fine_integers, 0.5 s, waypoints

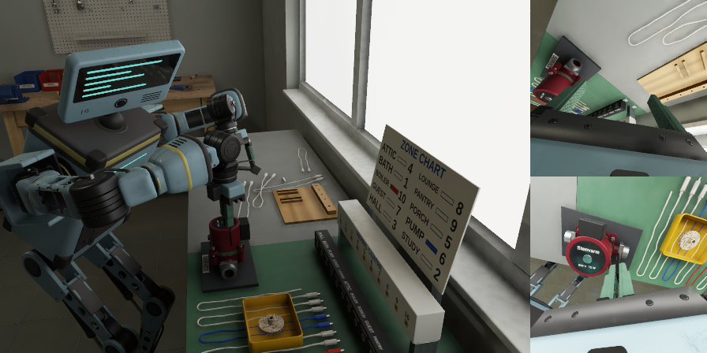R 538 -96 179, 0 0 -100, 84 -54 0, 4. L 446 192 199, 32 -15 -94, 42 91 0, 110. Base. Camera 997 -986 737, -33 85 -40, 94 35 -4
53801,-9569,17865,-27565,-15061,-6,437,44603,19155,19907,6054,27241,-1111,10987,0,0,0

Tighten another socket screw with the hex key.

51560,-10839,17841,-15389,-27321,57,25,44595,19154,19914,6053,27244,-1106,10987,1,-7,0
